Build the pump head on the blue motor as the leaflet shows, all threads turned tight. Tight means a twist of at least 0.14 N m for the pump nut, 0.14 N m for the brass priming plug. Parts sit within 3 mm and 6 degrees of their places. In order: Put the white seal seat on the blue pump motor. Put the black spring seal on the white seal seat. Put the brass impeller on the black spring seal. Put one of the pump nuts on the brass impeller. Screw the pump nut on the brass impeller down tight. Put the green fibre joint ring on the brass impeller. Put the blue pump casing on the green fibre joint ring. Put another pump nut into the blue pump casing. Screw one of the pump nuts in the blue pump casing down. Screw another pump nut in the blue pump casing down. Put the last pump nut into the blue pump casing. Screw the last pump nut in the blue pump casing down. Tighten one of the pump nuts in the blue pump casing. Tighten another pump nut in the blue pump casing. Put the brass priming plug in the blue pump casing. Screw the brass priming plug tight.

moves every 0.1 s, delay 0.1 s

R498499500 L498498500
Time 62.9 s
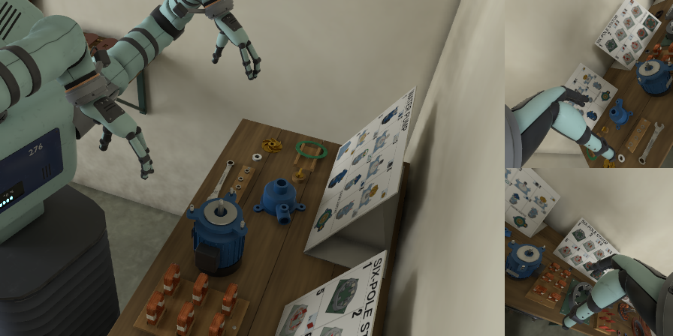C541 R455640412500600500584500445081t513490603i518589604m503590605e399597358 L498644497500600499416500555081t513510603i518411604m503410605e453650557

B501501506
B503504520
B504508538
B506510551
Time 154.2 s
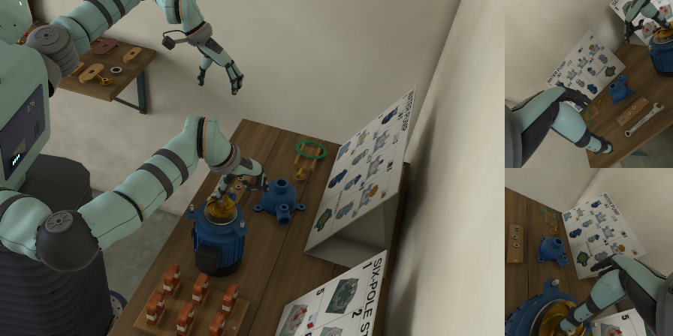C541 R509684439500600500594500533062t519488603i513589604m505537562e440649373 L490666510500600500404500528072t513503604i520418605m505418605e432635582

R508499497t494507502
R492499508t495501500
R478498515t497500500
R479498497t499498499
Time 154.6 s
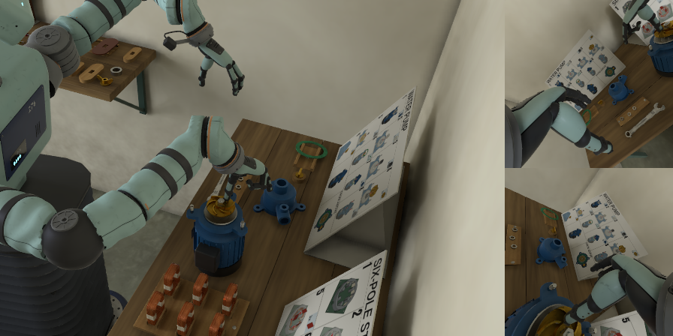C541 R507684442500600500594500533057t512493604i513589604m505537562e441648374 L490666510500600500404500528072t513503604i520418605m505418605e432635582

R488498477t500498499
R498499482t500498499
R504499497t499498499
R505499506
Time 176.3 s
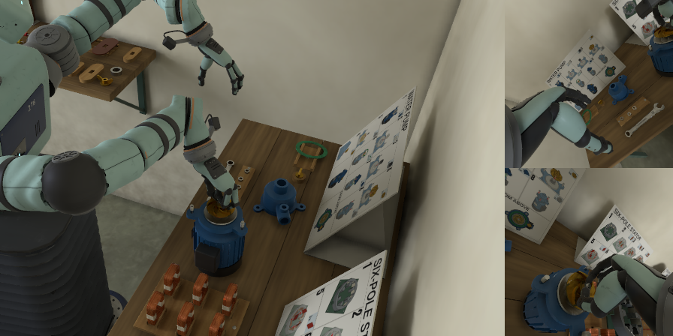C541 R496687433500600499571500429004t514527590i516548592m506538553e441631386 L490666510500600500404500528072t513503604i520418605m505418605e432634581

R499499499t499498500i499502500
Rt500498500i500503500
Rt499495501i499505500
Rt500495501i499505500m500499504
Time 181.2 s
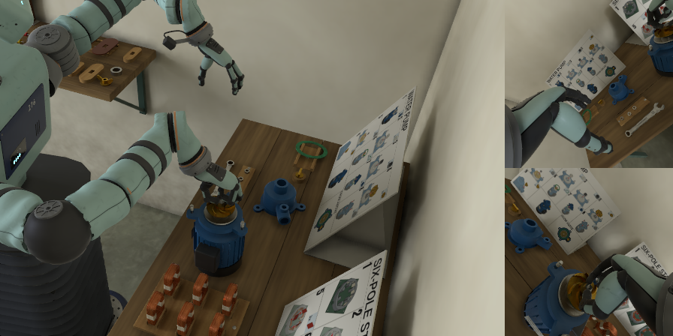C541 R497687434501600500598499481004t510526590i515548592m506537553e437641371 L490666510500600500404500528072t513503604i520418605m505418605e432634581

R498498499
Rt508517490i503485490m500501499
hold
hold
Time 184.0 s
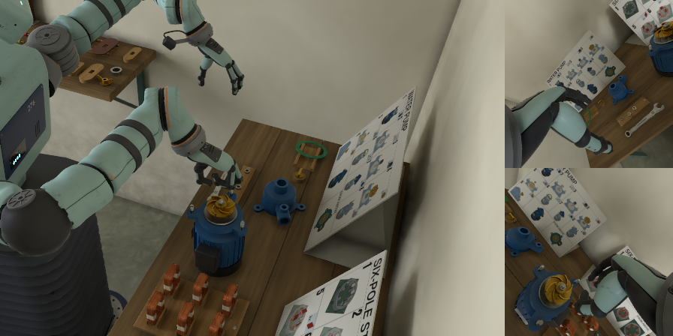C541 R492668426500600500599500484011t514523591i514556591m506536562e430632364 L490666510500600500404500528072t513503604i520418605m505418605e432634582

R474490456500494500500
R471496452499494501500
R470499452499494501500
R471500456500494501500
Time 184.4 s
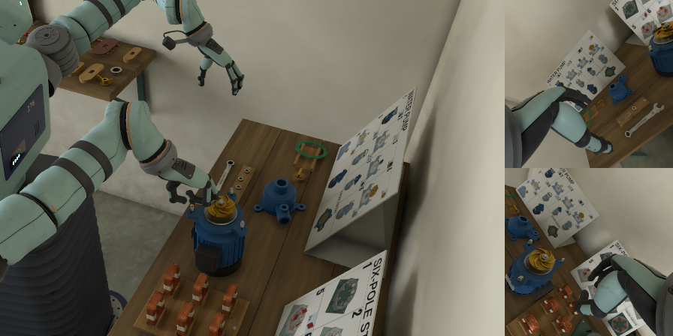C541 R480665405501600500600499493011t514523591i514556591m506536562e412633347 L490666510500600500404500528072t513503604i520418605m505418605e432635582

R475499461500494502500
R482499472499495502500
R491499487
hold
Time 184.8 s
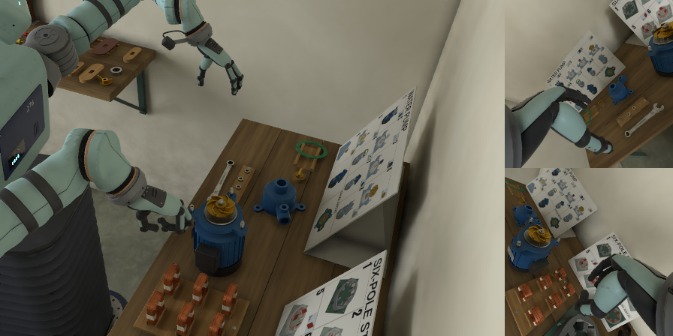C541 R473665393500600500600500500011t514523591i514556591m506536562e398634340 L489665510500600500404500528072t513503604i520418605m505418605e432635582

R500500500500500500500
hold
hold
R498498500 B502502499
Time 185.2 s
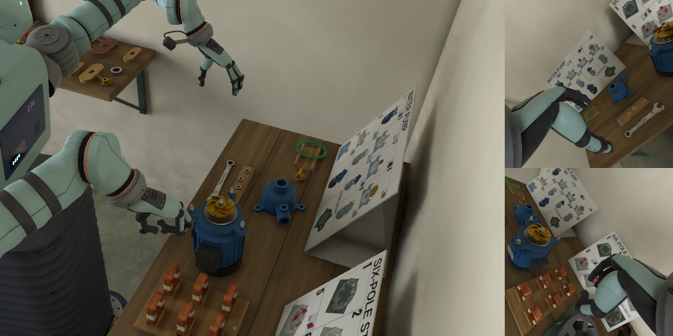C541 R473666393500600500600500500011t514523591i514556591m506536562e398635340 L490666510500600500404500528072t513503604i520418605m505418605e432635582

B507509495
B515519488
B523528482
B530536478
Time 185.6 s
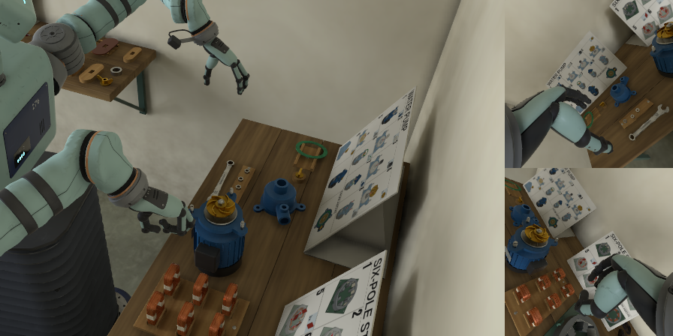C541 R476665395500600500600500497011t514523591i514556591m506536562e402635346 L497665511501600500405500531072t513503604i520418605m505418605e443635586

B535542475
B537545472
B538546471
B537544472
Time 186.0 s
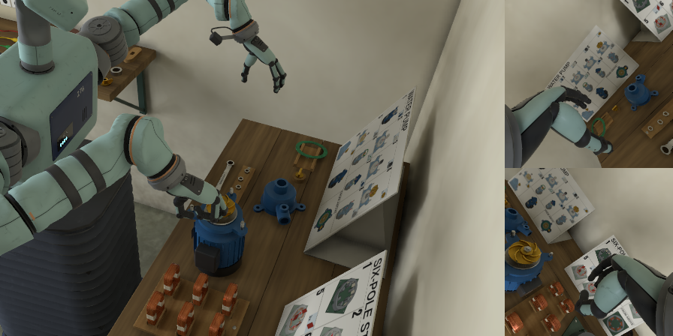C541 R491666404499600499599500488011t514523591i514556591m506536562e410635360 L521666518500600500408500539072t513503604i520418605m505418605e472635595

B534540475
B529535478
B522527483
B514517489
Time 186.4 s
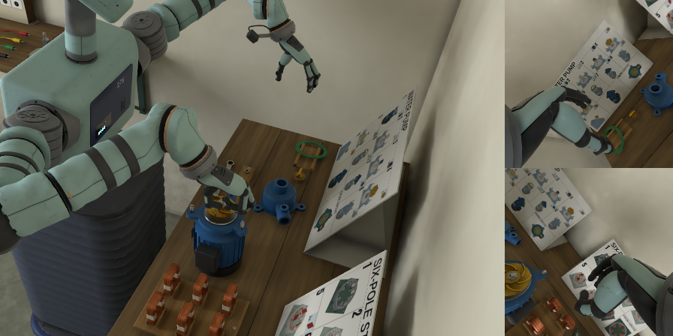C541 R502666409499600499598501481011t514523591i514556591m506536562e417635370 L540666521500600500411500545072t513503604i520418605m505418605e495634601

B505507496
hold
hold
hold
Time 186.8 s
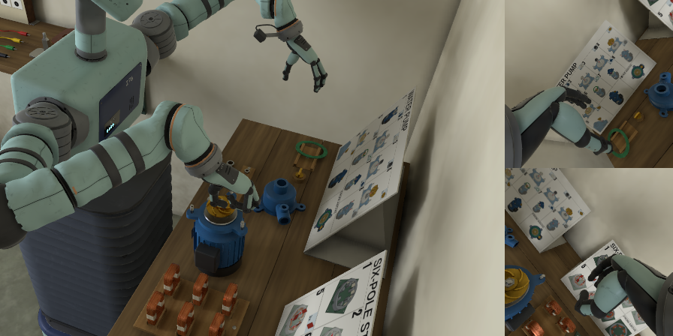C541 R501665409500600500598500481011t514523591i514556591m506536562e417634371 L540665520501600500411500546072t513503604i520418605m505418605e498634602

hold
hold
hold
hold
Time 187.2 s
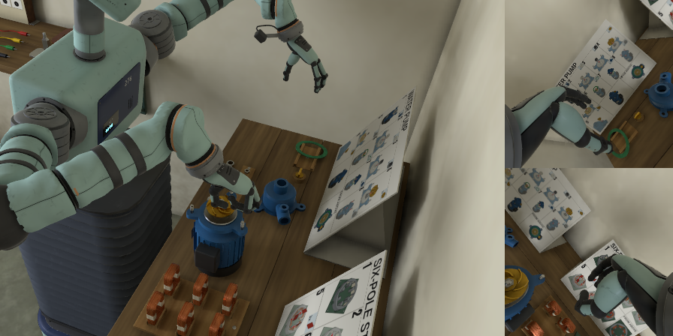C541 R502666409499600500598501481011t514523591i514556591m506536562e418635371 L541666520500600500411500546072t513503604i520418605m505418605e498635602

hold
hold
hold
Lt499501500i500499500
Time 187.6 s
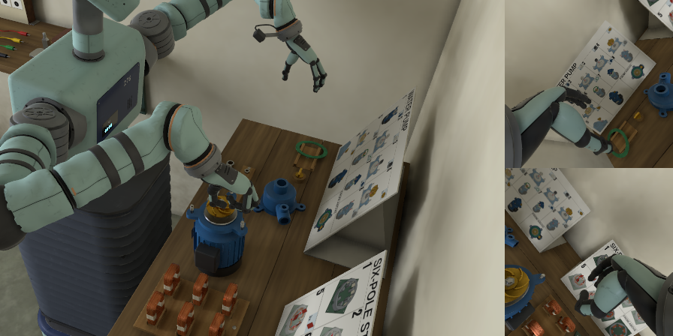C541 R501666409500600500598500481011t514523591i514556591m506536562e418635371 L540665520500600500411500546072t513503604i520418605m505418605e498635602

Lt500503500i499496500m500498500
Lt500505499i498495499m499495500
Lt500506499i498495499m498493500
Li498496499m498494500
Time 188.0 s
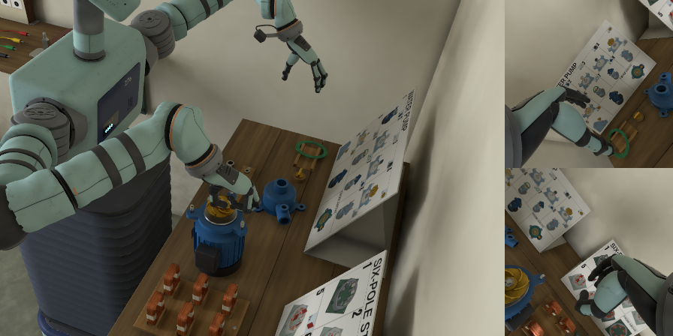C541 R502666409500600500598500481011t514523591i514556591m506536562e418635371 L541666520500600500411500546081t513508604i519413605m504414605e498635602

hold
hold
hold
hold
L500499501500508500500t500491501i500509501m500505500
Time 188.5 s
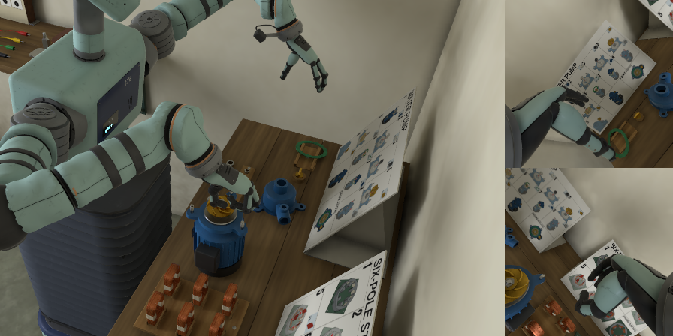C541 R502666409500600500598500481011t514523591i514556591m506536562e418635371 L541666520500600500411500546081t513510603i517411604m503411605e498635602

L502500501500515500500t500486501i500514501m500510500
L508504503500517500500t500485501i500515501m500512500
L513509504500518500500t500488500i500512500m500512500
L515512504500517500500t500488500i500512500m500512500
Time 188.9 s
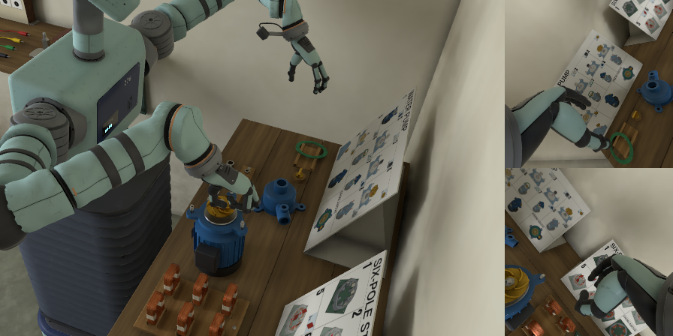C541 R502666409500600500598500481011t514523591i514556591m506536562e418635371 L544668521500600500425500567057t513495605i517427605m503423605e497638604

L513514504500517500500t500487500i500512500m500512500
L510516503500518500500t500488500i500512500m500512500
L508517503500517500500t500490500i500505500m500512500
L507518502500517500500t500497500i500505500m500505500
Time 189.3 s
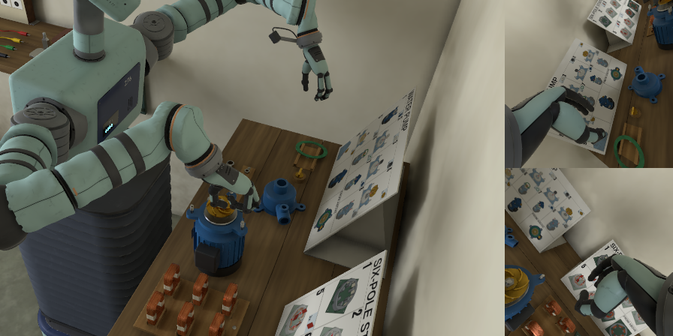C541 R502666409500600500598500481011t514523591i514556591m506536562e418635371 L550676523499600500446500584030t513481605i517440605m503437605e499643604

L506519502500518499500t500497500m500505500
L504519502500517499500t500498499i500504499m500501499
L503519501500517500500t500493498i500505499m500503499
L502519501500518500500t500499500i500501500m500501500
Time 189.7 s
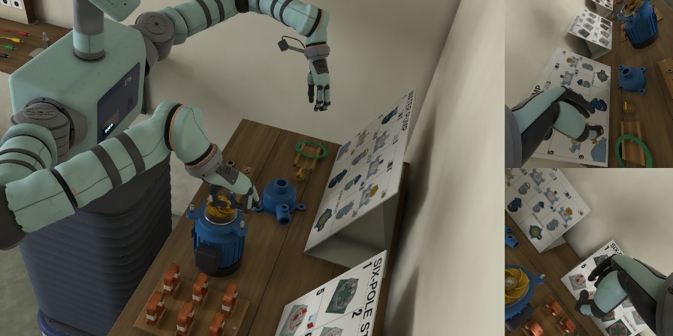C541 R502666409500600500598500481011t514523591i514556591m506536562e418635371 L552685523500600500470500595022t513477604i517444605m503442605e501649602

L501520501500518500500t500497500i500502500m500501500
L501520501500517500500t501494499i500504499m500502500
L500519500500517500500t500502500i500498500m500501500
L499519500501517500500
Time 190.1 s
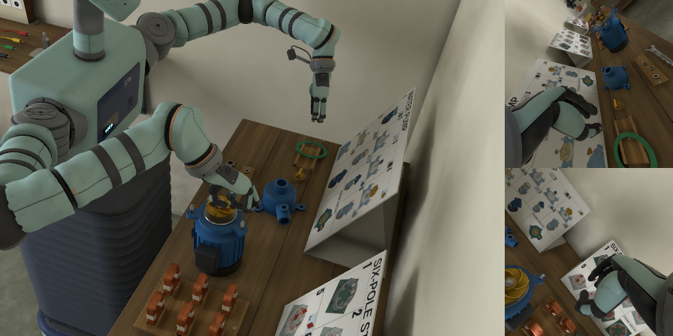C541 R502666409500600500598500481011t514523591i514556591m506536562e418635371 L553694524500600499497501600015t513473603i517447604m503443605e505656599

L499520500501517500500
L499520500500518500500
L499520500500518500500
L499519500500517500500
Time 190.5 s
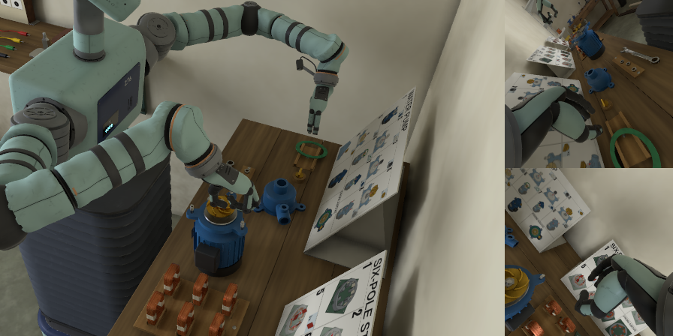C541 R502666409500600500598500481011t514523591i514556591m506536562e418635371 L553704524500600500524501597022t513478604i517443605m503443605e508663594

L499519501500515500500
L499520501501509499500
L499519500501503499500
L499514500
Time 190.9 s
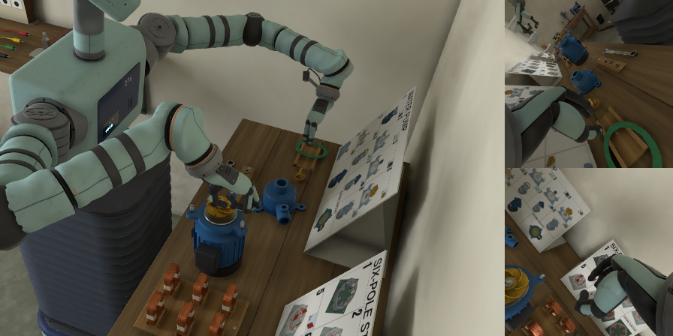C541 R502666409500600500598500481011t514523591i514556591m506536562e418635371 L554713524500600500539500592022t513478604i517443605m503443605e509669591

L499509500500500500500
L499504500
hold
hold
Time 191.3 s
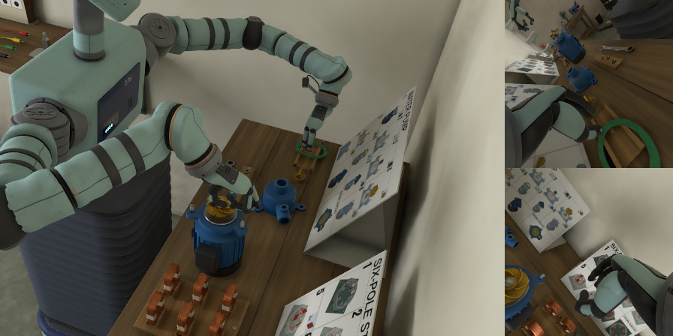C541 R502666409500600500598500481011t514523591i514556591m506536562e418635371 L554716524500600500539500592022t513478604i517443605m503443605e509670590

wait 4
L499499501
hold
L499498501
hold
hold
L499505500e501500498
L498512500
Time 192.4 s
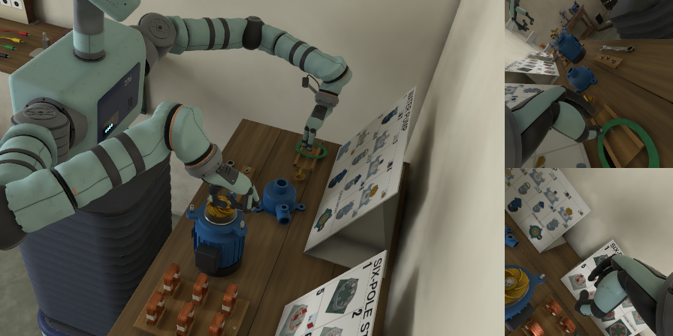C541 R502666409500600500598500481011t514523591i514556591m506536562e418635371 L554716524500600500539500592022t513478604i517443605m503443605e509670591

L498519500
L499523500
L499518500
L498509501
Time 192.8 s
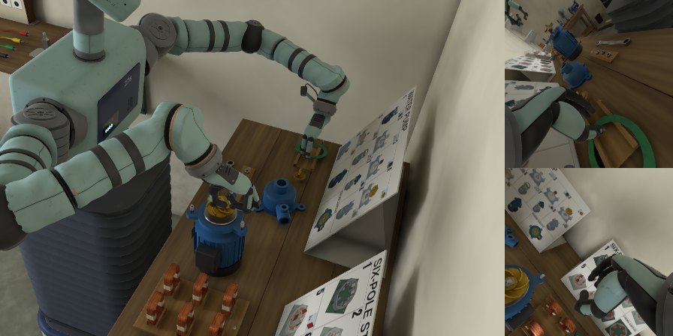C541 R502666409500600500598500481011t514523591i514556591m506536562e418635371 L554726524500600500539500592022t513478604i517443605m503443605e509674590

L498503501
hold
hold
hold
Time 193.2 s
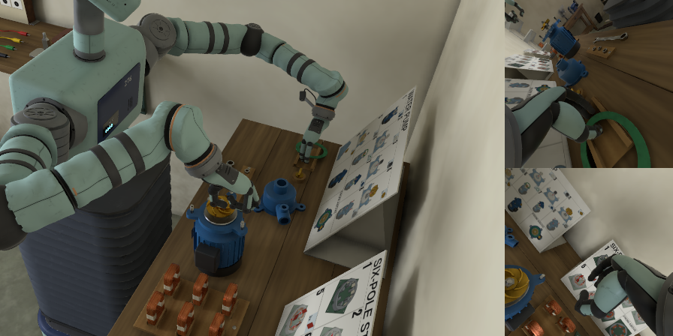C541 R502666409500600500598500481011t514523591i514556591m506536562e418635371 L553728524500600500539500592022t513478604i517443605m503443605e509675590

Lt500496500i500504500m500504500
L499498500
Lm500504500
Lt500497500i500504500m500505500
Lt500497500i500504500
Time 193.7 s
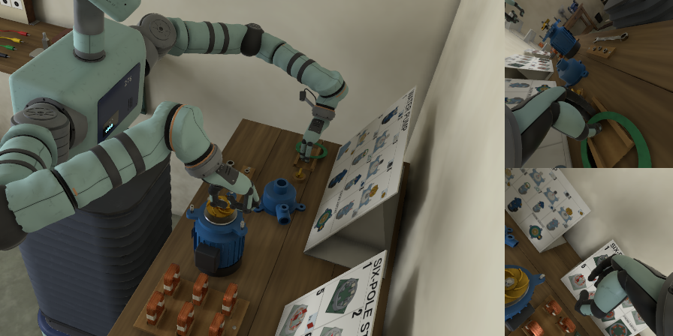C541 R502666409500600500598500481011t514523591i514556591m506536562e418635371 L553727524500600500539500592014t513474604i517447605m503448605e509675590

Lm500505500
Lt500497500i500504500m500505500
Lt500497500i500504500m500505500
Lt500501500i500504500m500505500
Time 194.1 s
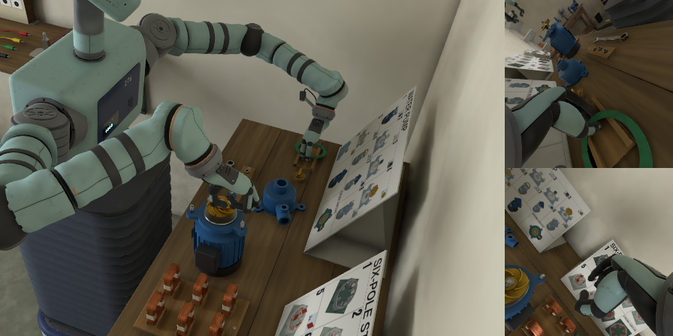C541 R502666409500600500598500481011t514523591i514556591m506536562e418635371 L553727524500600500539500592007t513472604i517452605m503453606e509675590

Lm501500500
Lt500496499i500501499m500501499
Lt500492498i500501499
Lm500502499
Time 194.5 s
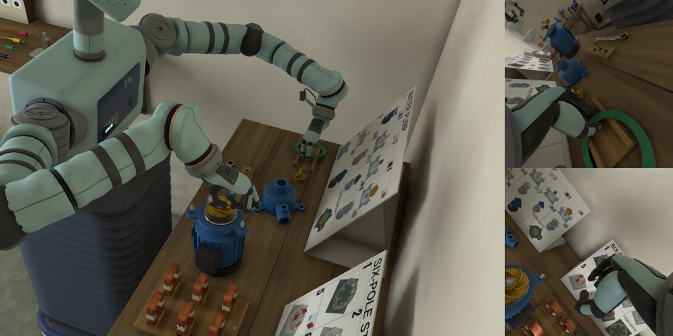C541 R502666409500600500598500481011t514523591i514556591m506536562e418635371 L553727524500600500539500592005t513472604i517453605m503454605e509675590

Lt500495499i500502499
Li500503499
hold
hold
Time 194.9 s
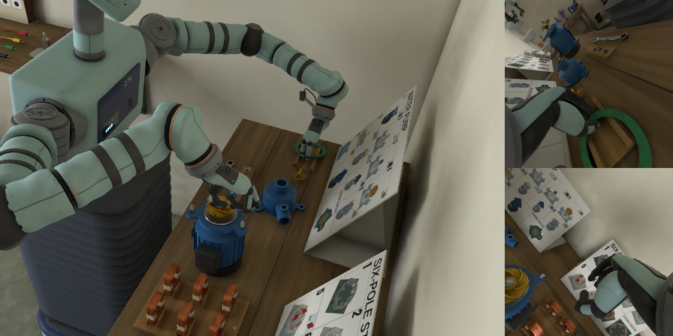C541 R502666409500600500598500481011t514523591i514556591m506536562e418635371 L553727524500600500539500592003t513470604i518453605m503455605e509675590

L499496500i500503499
L499492500
L499489500
L499488500t500497499
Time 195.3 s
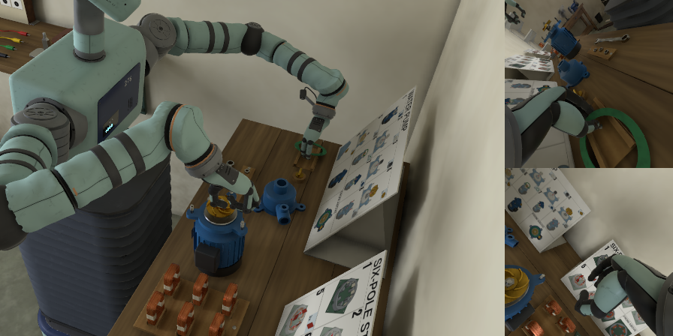C541 R502666409500600500598500481011t514523591i514556591m506536562e418635371 L554725524500600500539500592000t513468603i518455604m503456605e509674590

L499485500m500501500
L499481500
L499478501
L499477501
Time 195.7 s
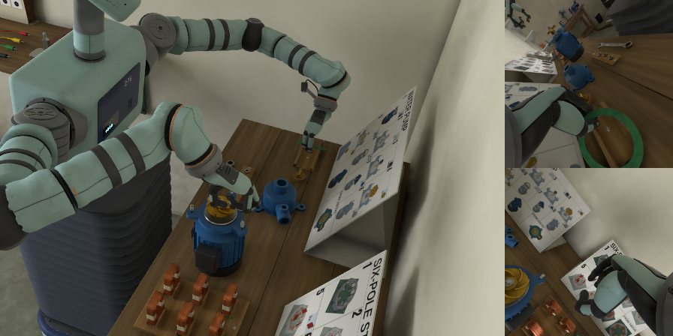C541 R502666409500600500598500481011t514523591i514556591m506536562e418635371 L553718524500600500539500592000t513467603i518456604m503457605e509670591

L499477500t500502502i500498502m500501501
L498478500t500500502i500501502
L499478500t500499501i500502501
L499478500t500495500i500505500m500501500
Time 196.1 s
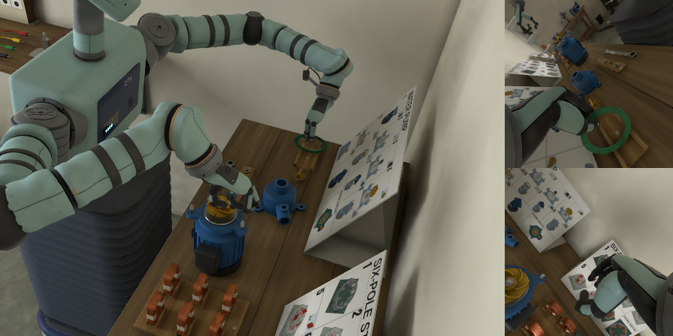C541 R502666409500600500598500481011t514523591i514556591m506536562e418635371 L553708524500600500539500592000t513467605i518455606m503457606e510666591

L499478500t500496499m500503499
L499478500t501494498i500505498
L499478500
L499479501500499500500t501492498i500504499m500504499
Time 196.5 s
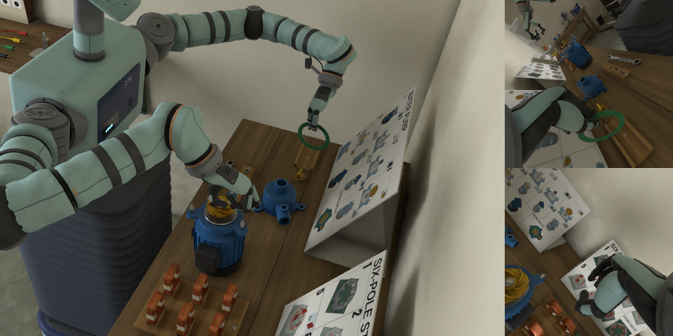C541 R502666409500600500598500481011t514523591i514556591m506536562e418635371 L553699524500600500539500592000t512467605i518459605m503459605e510661591

L499478500500492500500t501492498i500502499
L499478500500486500500
L498478500500483500500
L498478501499482500500e493485510
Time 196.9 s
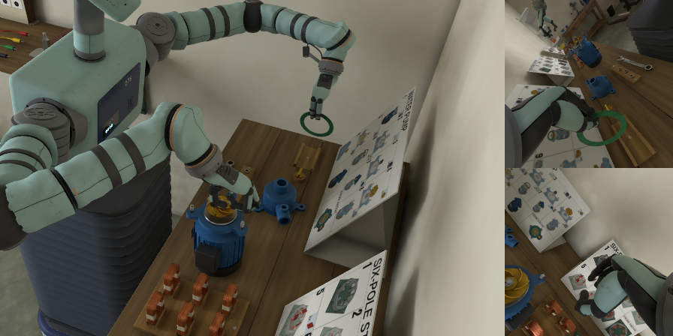C541 R502666409500600500598500481011t514523591i514556591m506536562e418635371 L553690524500600501521500598000t513465605i518458605m503460606e508656594

L499478501499482500500
L499478500500483500500
L499479500500483500500
L499478500500483499500
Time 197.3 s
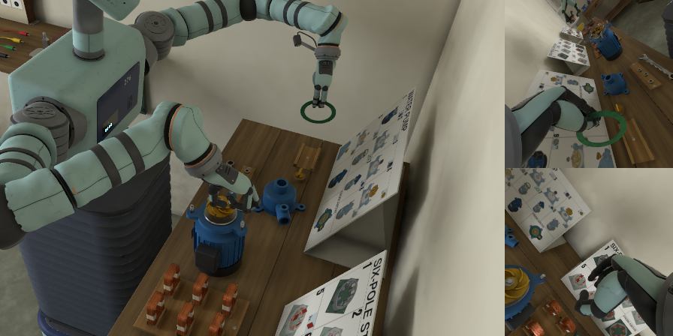C541 R502666409500600500598500481011t514523591i514556591m506536562e418634371 L553681524500600500494500600000t513465605i518458605m503460606e505650598

L499478500500483499500
L499478500499482500500
L499478500499482500500
L499478501500483500500
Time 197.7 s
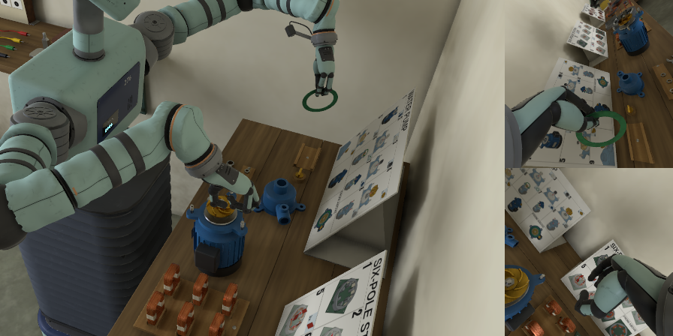C541 R502666409500600500598500481011t514523591i514556591m506536562e418634371 L554671524500600500467500594000t513465605i518458605m503460606e502644601

L498478500500483500500
L497478500500483499500
L496478500500483499500
L494478499500483500500
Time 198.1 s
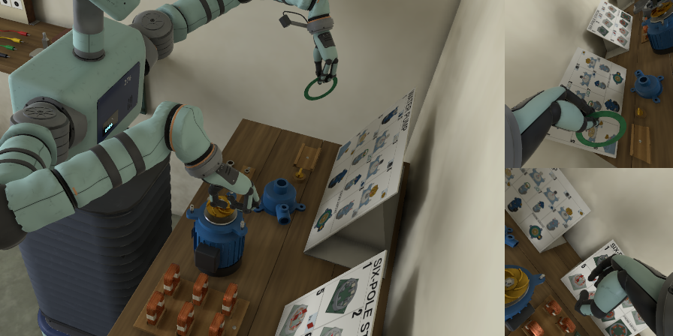C541 R502666409500600500598500481011t514523591i514556591m506536562e418634371 L553662524500600500443500582000t513465605i518458605m503460606e500638601

L492479499500482500500
L489481499500482500500
L484486498500483500500
L480490497500483500500
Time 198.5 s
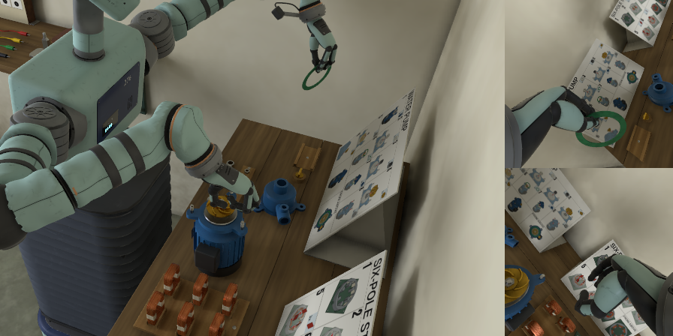C541 R502666409500600500598500481011t514523591i514556591m506536562e418634371 L548655523500600500423500564000t513465605i518458605m503460606e498633601

L478495497500483500500
L478499497500484500500
L486499498500490500500t502494498i499504499
hold
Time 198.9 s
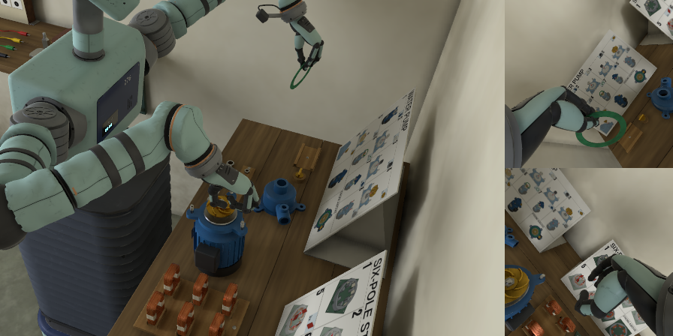C541 R501666409500600500598500481011t514523591i514556591m506536562e418634371 L540654521500600500411500546000t513465605i518457605m503460606e497630601

hold
hold
B500500499
B497498490
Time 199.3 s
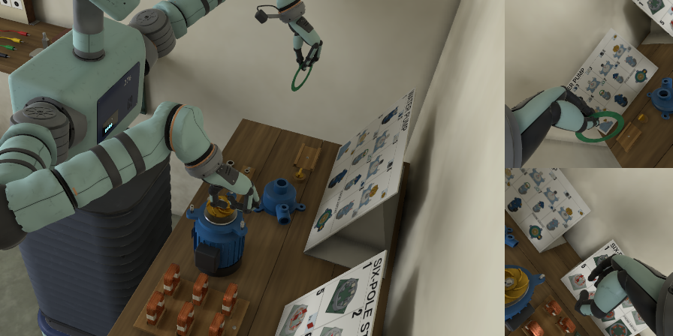C541 R502666409500600500598500481011t514523591i514556591m506536562e418634371 L540654521500600500411500546000t513465605i518458606m503460606e497630601

B492493474
B488489458
B484486446
B482485440
